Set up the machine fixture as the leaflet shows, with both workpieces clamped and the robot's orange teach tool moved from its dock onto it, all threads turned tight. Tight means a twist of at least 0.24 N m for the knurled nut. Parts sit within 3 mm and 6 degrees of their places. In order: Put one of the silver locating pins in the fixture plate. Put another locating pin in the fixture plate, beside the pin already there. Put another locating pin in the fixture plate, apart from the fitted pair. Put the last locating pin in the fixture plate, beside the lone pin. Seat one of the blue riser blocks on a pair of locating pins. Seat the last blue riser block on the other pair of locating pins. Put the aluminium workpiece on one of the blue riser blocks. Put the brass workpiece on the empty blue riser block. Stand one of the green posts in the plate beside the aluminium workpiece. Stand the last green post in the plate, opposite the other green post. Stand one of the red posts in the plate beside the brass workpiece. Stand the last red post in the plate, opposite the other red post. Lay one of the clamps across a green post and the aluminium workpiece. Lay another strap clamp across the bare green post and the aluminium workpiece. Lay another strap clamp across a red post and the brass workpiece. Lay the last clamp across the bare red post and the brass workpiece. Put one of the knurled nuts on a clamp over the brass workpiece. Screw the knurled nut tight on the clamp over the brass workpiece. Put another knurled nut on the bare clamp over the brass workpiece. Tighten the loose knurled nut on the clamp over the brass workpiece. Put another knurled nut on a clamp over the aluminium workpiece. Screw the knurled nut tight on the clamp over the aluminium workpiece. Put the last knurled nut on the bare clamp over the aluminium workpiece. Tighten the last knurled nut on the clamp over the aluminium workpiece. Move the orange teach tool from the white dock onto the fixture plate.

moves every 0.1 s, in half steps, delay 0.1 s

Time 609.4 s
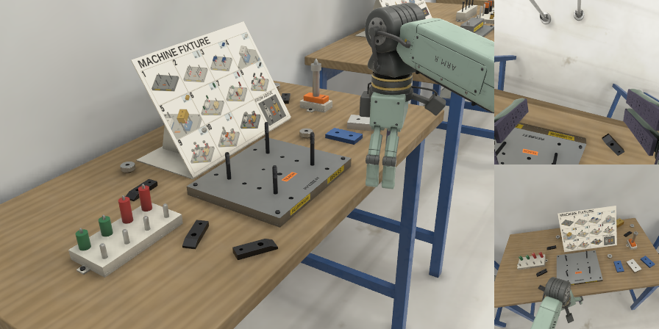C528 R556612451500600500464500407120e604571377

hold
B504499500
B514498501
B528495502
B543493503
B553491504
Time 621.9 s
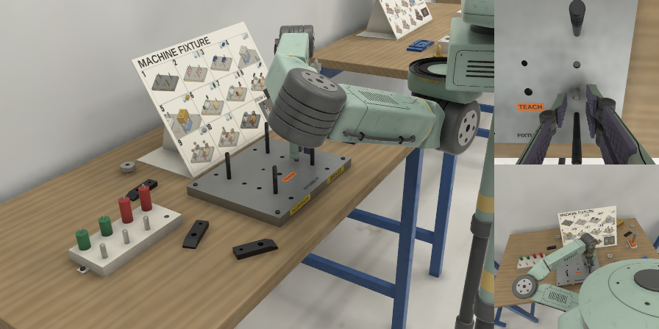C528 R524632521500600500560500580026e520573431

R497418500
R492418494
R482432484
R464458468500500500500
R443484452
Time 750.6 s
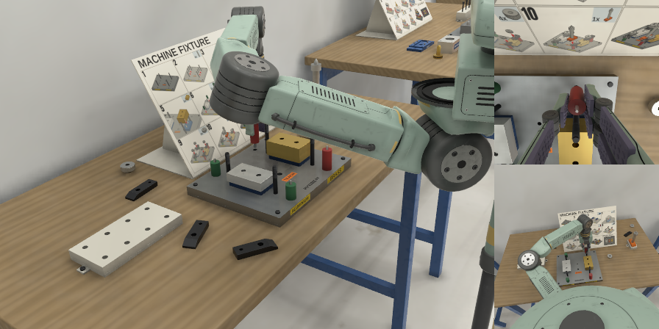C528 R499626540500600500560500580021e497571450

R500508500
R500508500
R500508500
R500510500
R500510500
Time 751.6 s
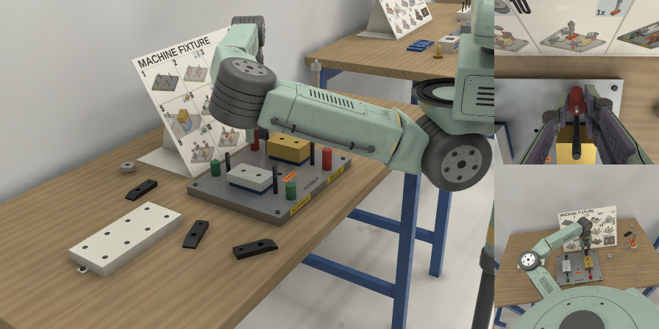C528 R499631540500600500560500580021e496573449

hold
hold
R500500500
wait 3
R500500500500500500515
hold
hold
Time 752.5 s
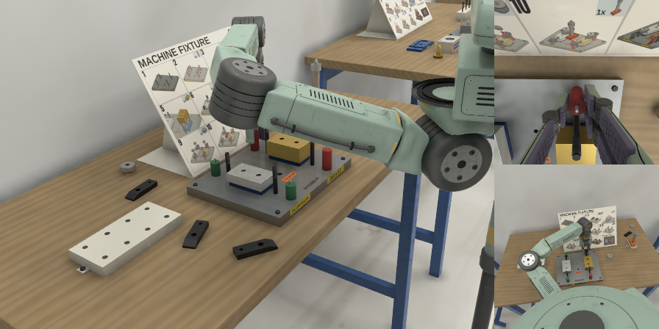C528 R499631540500600500560500580021e496573449

hold
hold
hold
R500498500
R500492500
R500478500
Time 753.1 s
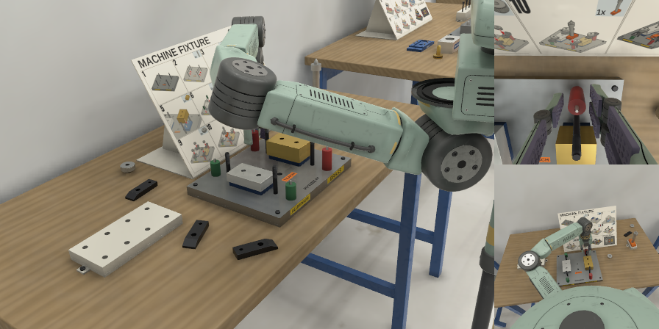C528 R499631540500600500560500580036e496573449

R500456500
R497436500
R493420496500496500500
R479420490500484500512
R455440476500466500500
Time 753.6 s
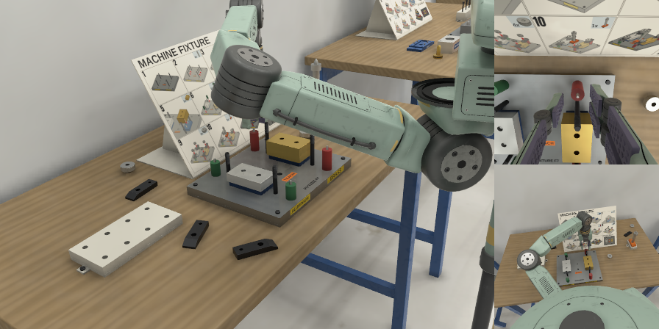C528 R498618539500600500559500581036e498568449

R432460463499450499500e505492476
R412476451499436499500e495514472
R402482447500428500500e496512470
R401486445499426501500
R402486444499426501500
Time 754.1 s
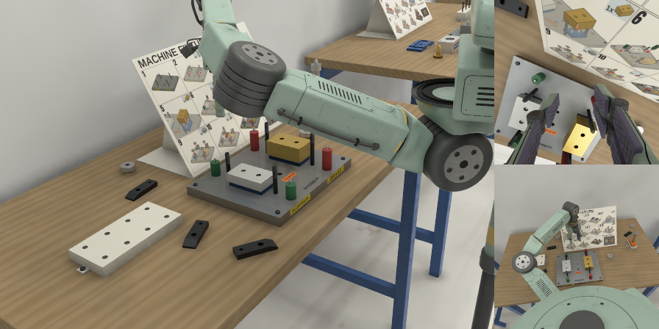C528 R480608530501600500516500599048e499566443

R399490444499426501500
R399496444500426500500
R404506448500428500500
R408526450500432503500
R422554459500442503500
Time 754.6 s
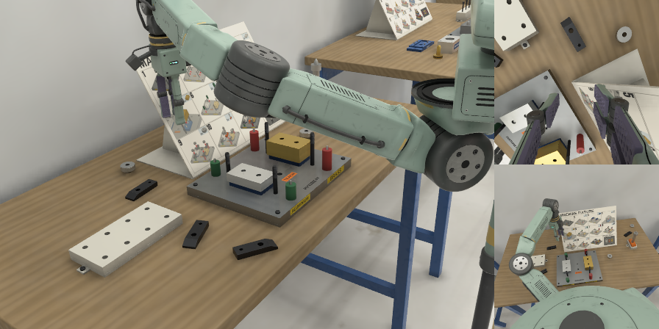C528 R454606515501600500451500587048e500565440

R437578466499454501500
R450586473499464501500
R461582479500470503500
R472568485500478503500
R482554490500486500500
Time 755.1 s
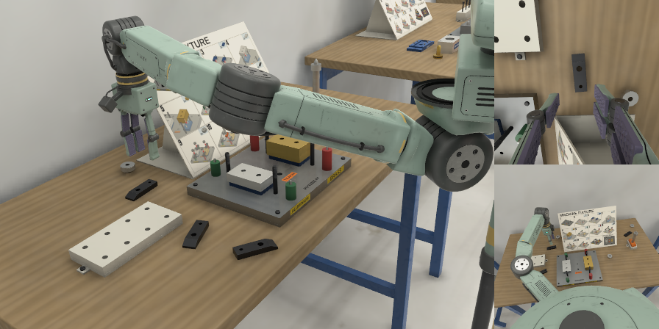C528 R438624507501600500420500560048e497573439

R489536494500492500500
R494520497
hold
hold
hold
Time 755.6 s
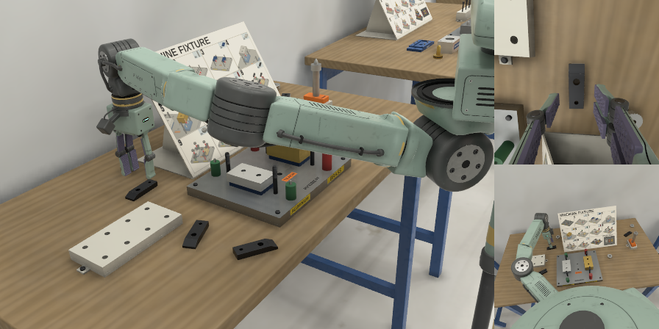C528 R435633505500600500416500554048e495577438

R500510500
R499520499
R499534499
R499542499500500500471
R500538500
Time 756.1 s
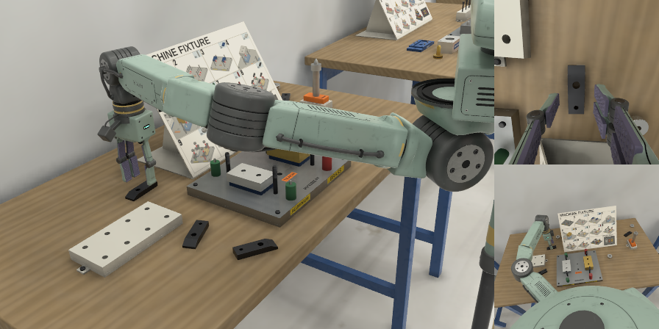C528 R435638505500600500416500555048e495579437

R500526500
hold
hold
R500500500
hold
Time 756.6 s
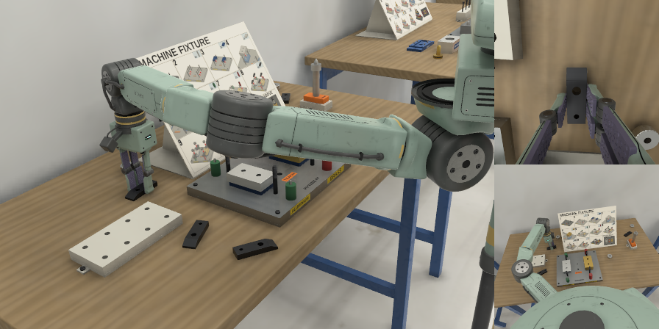C528 R435642505500600500416500555026e494581437

R500498500500500500493
R500492500
R501480499499504501500
R504462499500512503500
R508452500500522500500
R514452500501540499500
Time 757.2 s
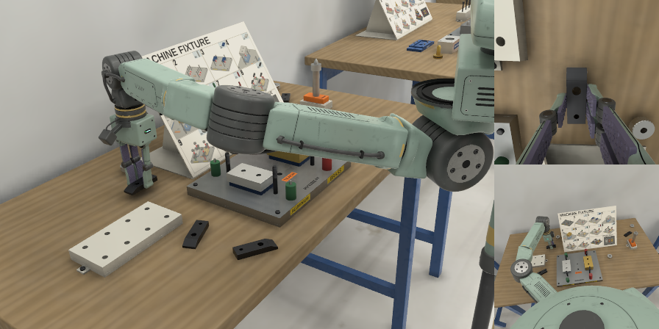C528 R436637505499600500419499559026e495579436

R518458502500556500500
R523462501500566500500
R524464502499572499500
R523466501499572499500
R525466501500574500500
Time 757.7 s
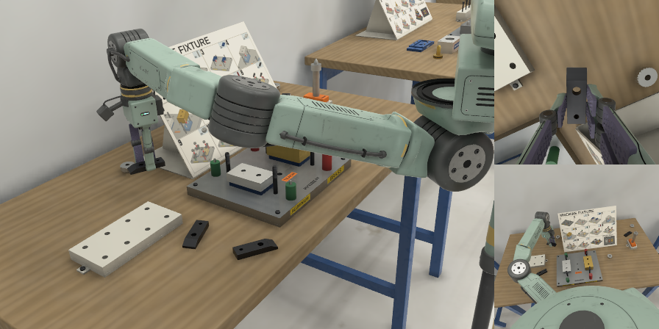C528 R441627505500600500462500593026e496575434

R525466501500572500500
R524466502500572500500
R523468501500572500500
R524468499500574500500
R525470501499574499500
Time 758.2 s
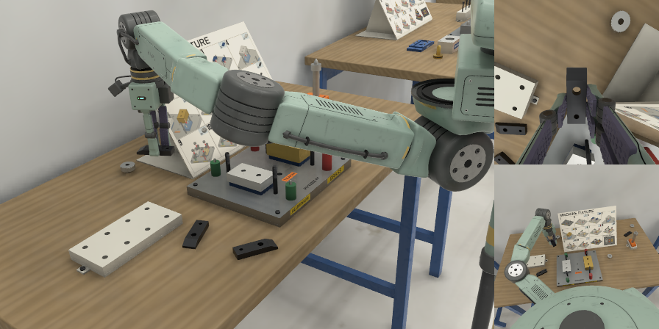C528 R447618505499600500526500597026e498573432

R525472503499576499500
R525482503500574500500
R525492501500576500500
R524496499500576500500
R524498499499576499500
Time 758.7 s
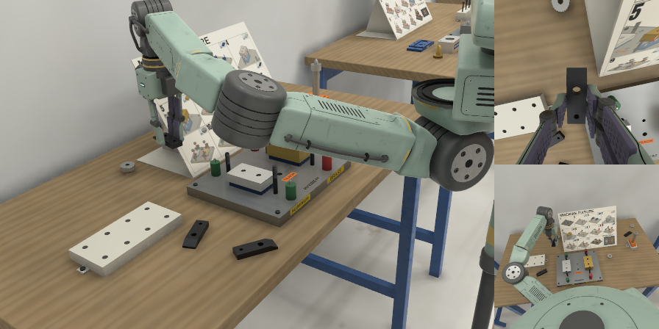C528 R454614505499600500581500558026e498573430

R525498501499576499500
R527500502499576499500
R527500502500576500500
R525500501500578500500
R525498501500576500500e505496487
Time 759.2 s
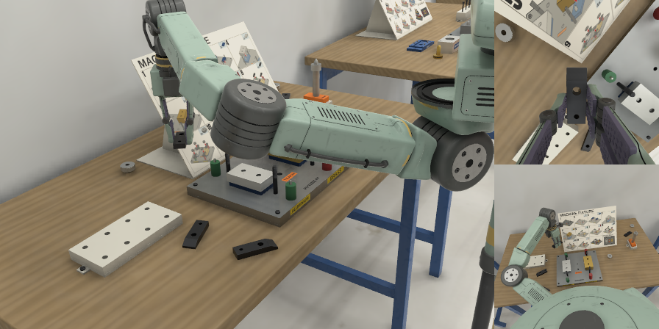C528 R461614506499600500600501494026e498576427

R525498501499576499500e506492489
R525498501499576499500e502500493
R524498502500578497500
R524498502501576499500e503500492
R525500501500576500500e507488490
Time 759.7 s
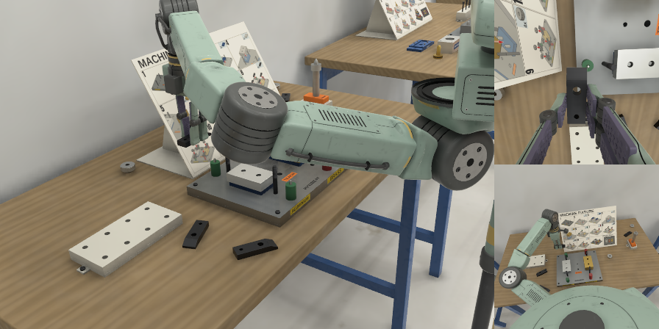C528 R467613506500600500573500431026e498576425

R527500499500576500500e506494489
R525498501500576500500
R525498501500578500500
R527498502499578499500e504492496
R525498501499576499500e506488494
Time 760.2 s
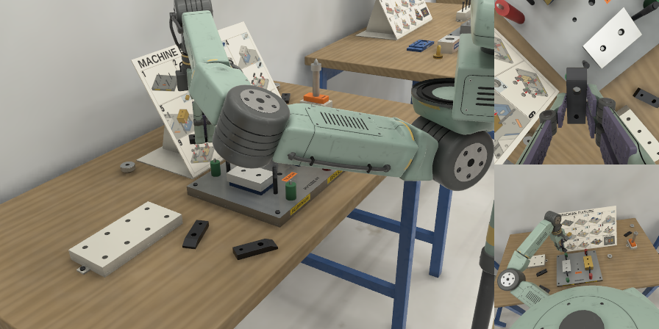C528 R474613506499600500511500401026e499577423

R524498502500574500500e502500496
R521502502500570500500e499508496
R520506500500562500500e504492496
R517514500499550499500e506492492
R513522499500534500500e502504493
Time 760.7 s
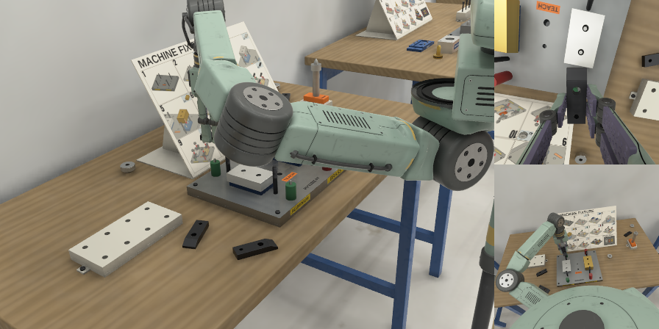C528 R480614506500600500452500412026e500575421

R507524502500520500500
R504518502500512500500
R501508501
hold
hold
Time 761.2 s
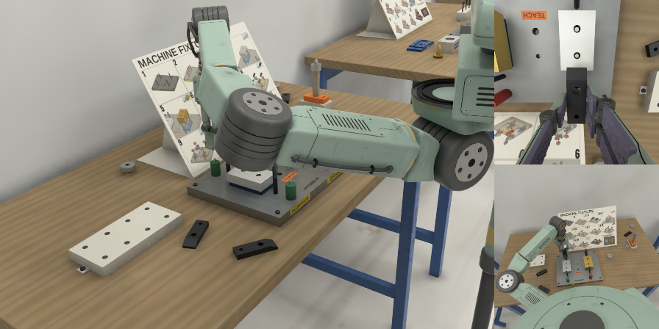C528 R481619507500600500440500420026e500577420

R501500499
R501504499
R500506500
R500508500
R500510500
R500512500
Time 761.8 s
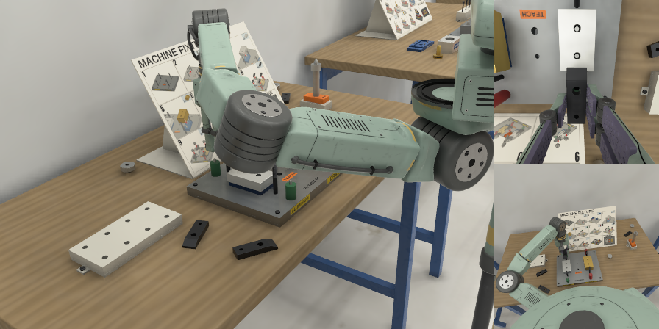C528 R481620506500600500440500420026e499578420

R500510500
R500510500
R500510500
R500510500
R500510500
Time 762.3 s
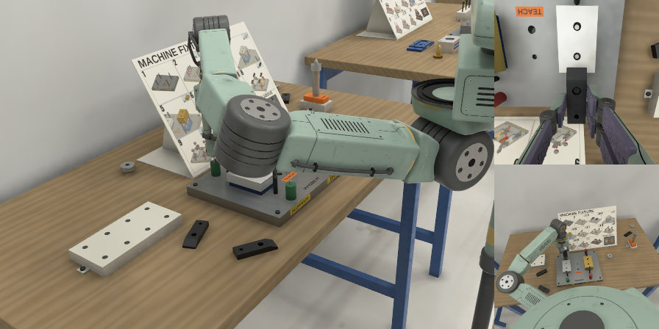C528 R481624506500600500440500420026e499579420

R500510500
R500510500
R500510500
R500510500
R500510500
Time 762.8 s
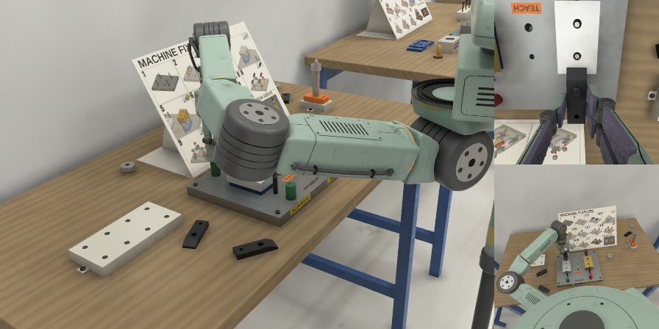C528 R481626506500600500440500420026e499581419

R500510500
R500510500
R500510500
R500506500
hold
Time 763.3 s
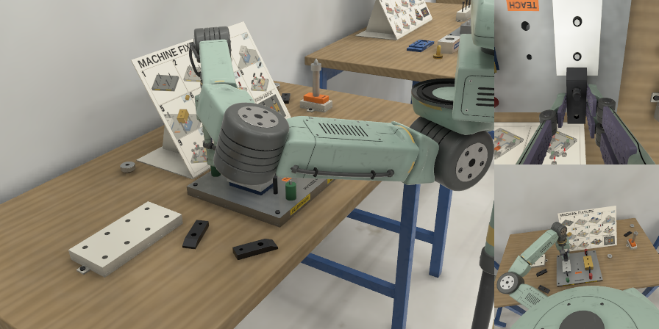C528 R481629506500600500440500420026e499582419

hold
R500500500
hold
hold
hold
R500500500500500500514
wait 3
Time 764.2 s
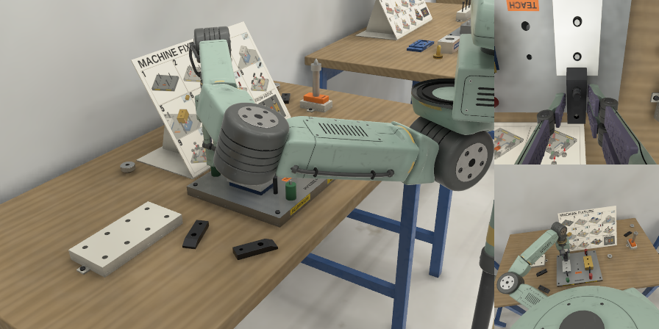C528 R481629506500600500440500420038e499582419

hold
hold
R500498500
R500492500
R500478500
R500456497500498500500
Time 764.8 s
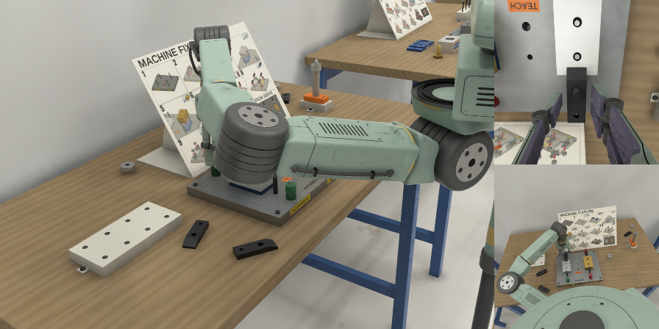C528 R481628506500600500440500420040e499582419

R499444493500492500503
R496446482500478500500
R492462469500462500500
R488482450500444500500
R487500440500432500500
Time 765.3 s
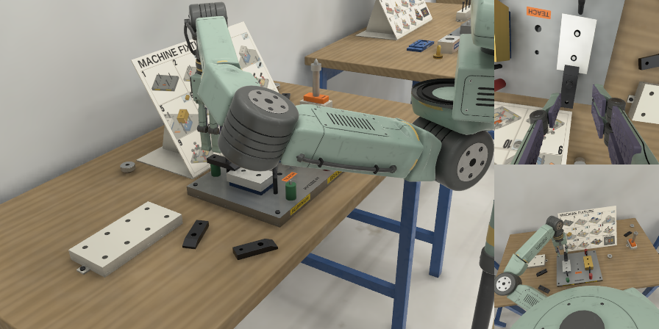C528 R480616502499600500457500410043e501575417

R485510435500424500500
R483514433501420499500
R485518435501424499500
R485524435499424499500
R483526436499422499500e538486456
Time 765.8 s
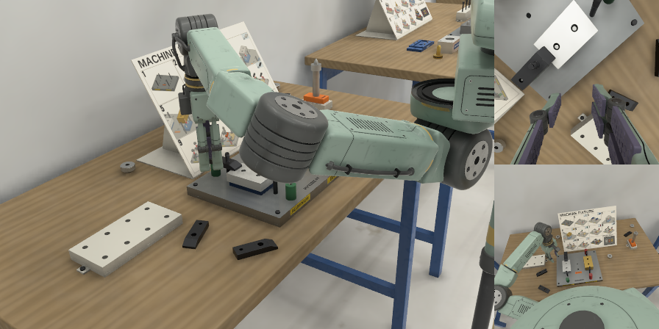C528 R475620483500600500531500405043e511573401

R485526435500424500500
R485526432500422500500
R485526435500422500500
R484524440500428500500e523518464
R487526446499436501500e518528466
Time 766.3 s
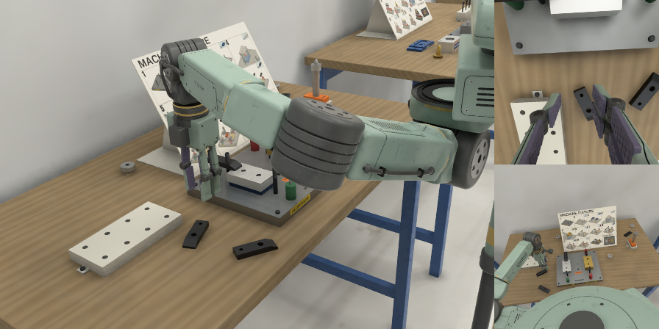C528 R472626468500600500581500441043e519571392

R490528457500450500500e515522475
R494526470500464500500e513512482
R496520482500478500500e507506490
R497514489499488501500
hold
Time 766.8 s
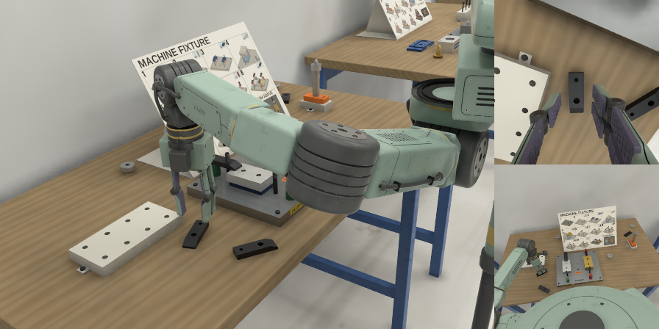C528 R470632459500600500596500474043e523575386

hold
hold
hold
R501510501
R501520501
R500534500
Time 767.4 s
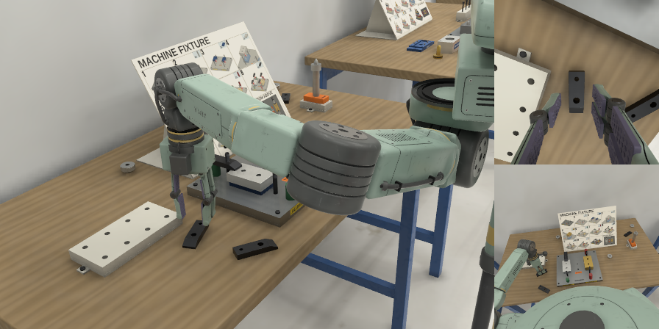C528 R470634459499600500597501474043e523576386

R500540500501500499476
R500536500
R499526501500500500500
hold
R500504500
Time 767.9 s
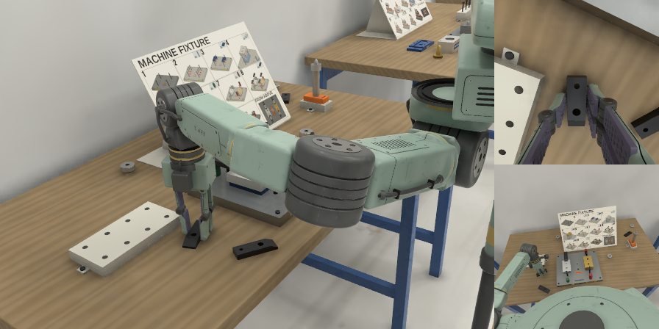C528 R469642459500600500597500474026e522580385

hold
hold
R500492500
R503482500500502500500
R504462502500508500500
R511448506500514500500
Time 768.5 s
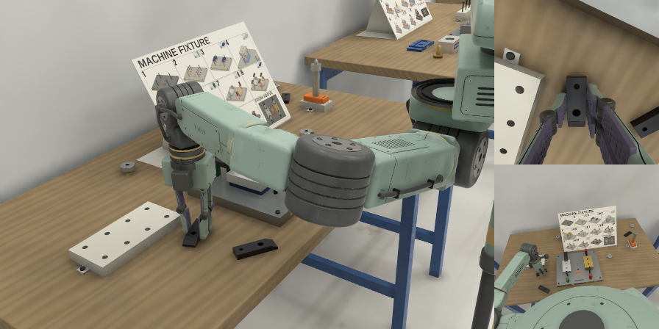C528 R470641459500600500596500473026e522579385

R524444513500532500500
R538450522499550499500
R549460528499564499500
R554466531500570500500
R556468532500572500500
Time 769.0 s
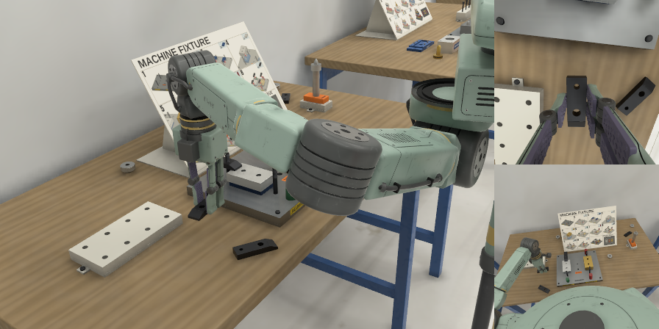C528 R478628464500600500578500438026e523576386

R554468531500572500500
R556470532499574499500
R556472532500572497500
R556472532500574497500
R554472531500574497500e483502517
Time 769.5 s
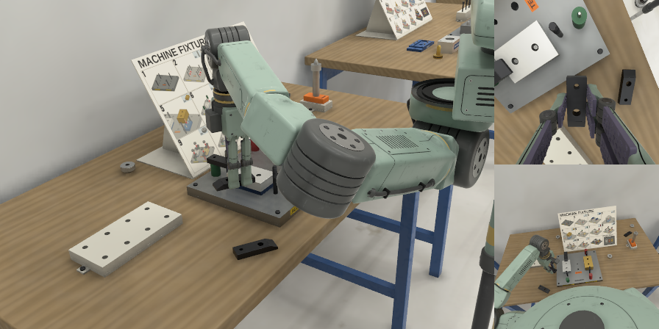C528 R493620472500600500524500403026e519578388

R556476532500574500500e494478517
R556482532500572500500e493478518
R553486529500568500500e481498521
R547494527500562497500e474514522
R538506522500550497500e478514518
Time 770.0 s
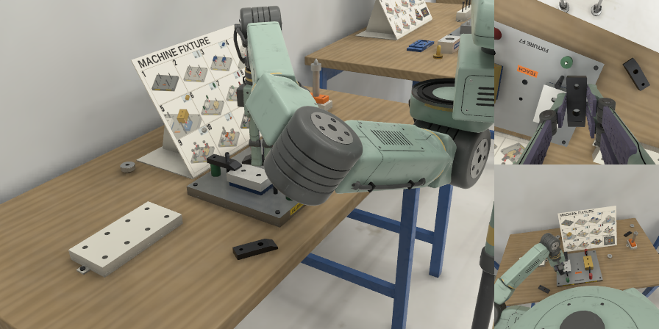C528 R506615479499600500466500406026e517575392

R527518516500536500500e491502508
R515520510500522500500e503490500
R507516504500510500500e509486497
R503508500e507492496
Re503496497
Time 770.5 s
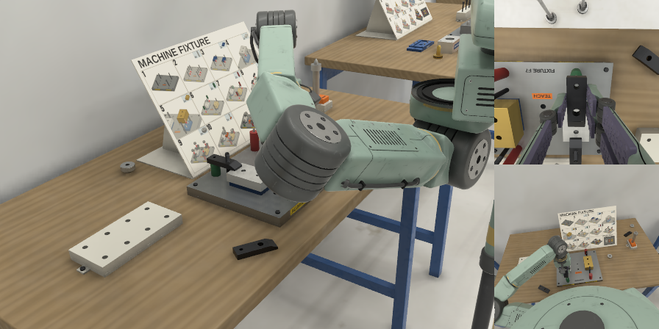C528 R512618483500600500440500420026e515575395

hold
hold
hold
R500504503
R500506503
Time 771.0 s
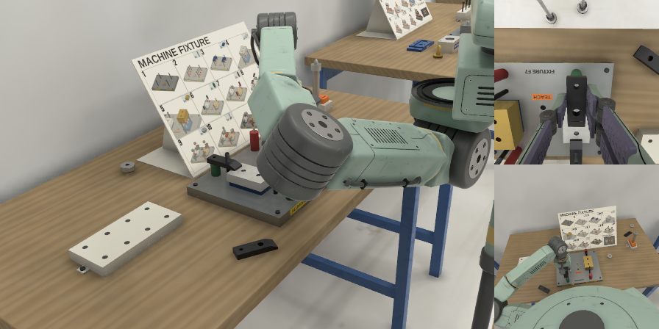C528 R512619483500600500440500420026e515574394

R500510500
R500510500
R500510500
R500510500
R500510500
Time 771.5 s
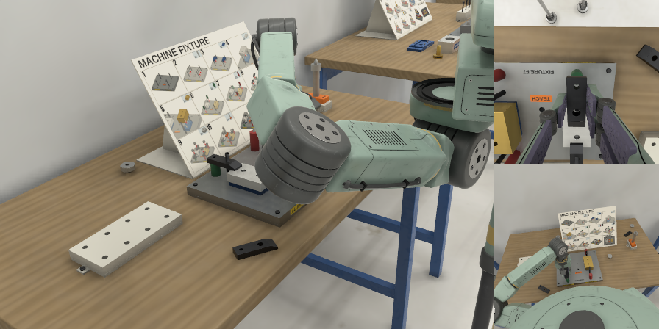C528 R512622483500600500440500420026e515575394

R500510500
R500510500
R500510500
R500510500
R500510500
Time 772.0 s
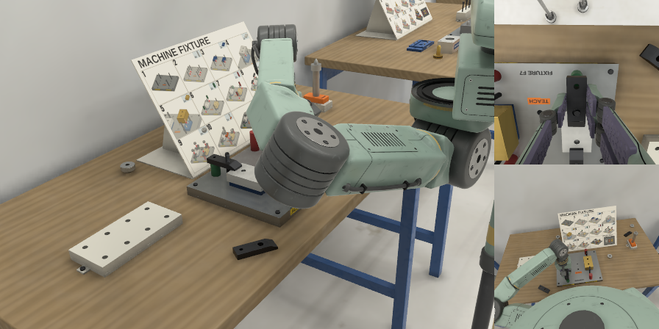C528 R512625483500600500440500420026e514577394

R500512500
R500510500
R500510500
R500510500
R500510500
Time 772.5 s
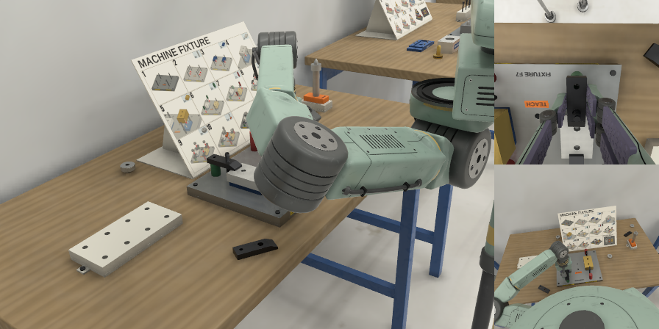C528 R512628483500600500440500420026e514578394

R500510500
hold
R500500500
hold
hold
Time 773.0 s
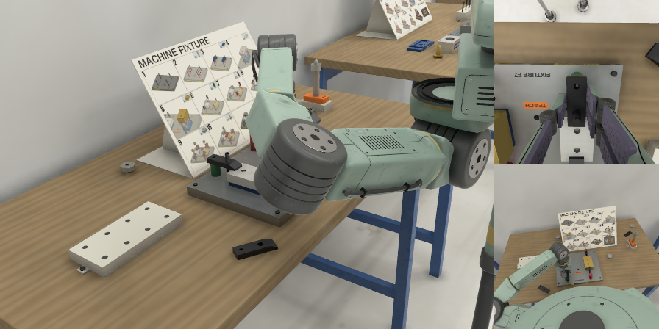C528 R512629483500600500440500420026e514579394

hold
hold
hold
R500500500500500500514
hold
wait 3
